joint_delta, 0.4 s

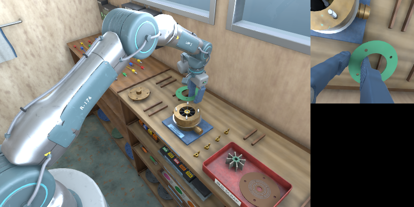R joints -14 59 64 8 54 16, 719 198 68, 1 12 -99, 12 99 12, 29. Torso joints 234. Base. Camera 162 -356 676, 41 65 -64, 80 -59 -8

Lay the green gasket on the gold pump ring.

R514427555506524460495 B500500500
